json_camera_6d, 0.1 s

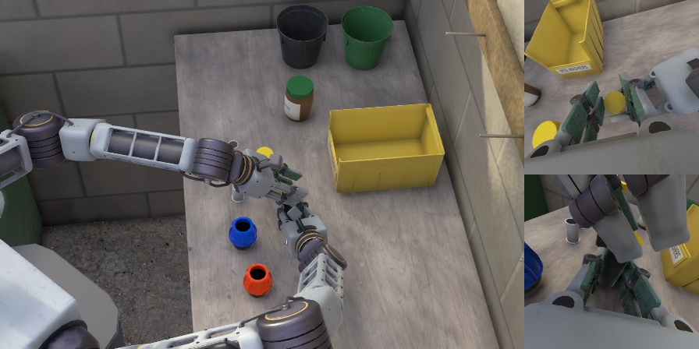R 60 77 1935, -26 -46 85, 96 -21 18, 29. L 64 28 1879, 70 25 67, 27 78 -57, 36. Camera 1637, 1 -59 -80
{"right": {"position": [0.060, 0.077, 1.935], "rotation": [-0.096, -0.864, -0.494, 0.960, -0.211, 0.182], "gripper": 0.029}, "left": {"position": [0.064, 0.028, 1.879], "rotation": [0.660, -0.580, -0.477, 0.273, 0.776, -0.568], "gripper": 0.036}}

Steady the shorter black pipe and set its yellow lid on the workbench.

{"right": {"position": [0.060, 0.078, 1.935], "rotation": [-0.096, -0.865, -0.492, 0.960, -0.210, 0.183], "gripper": 0.000}, "left": {"position": [0.064, 0.028, 1.879], "rotation": [0.656, -0.580, -0.483, 0.273, 0.779, -0.564], "gripper": 0.000}}
